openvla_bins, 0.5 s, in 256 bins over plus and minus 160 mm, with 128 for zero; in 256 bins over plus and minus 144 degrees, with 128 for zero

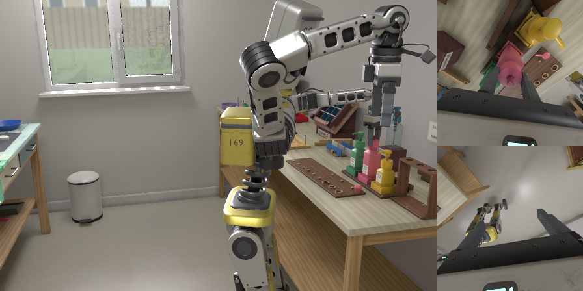R 371 -70 938, 1 96 28, -18 28 -94, 110. L 665 -18 1755, 2 96 29, -77 19 -61, 44. Base. Camera 1534, -1 -96 -28

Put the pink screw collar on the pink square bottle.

128 128 128 128 128 128 255 128 129 128 129 177 142 93 128 128 128
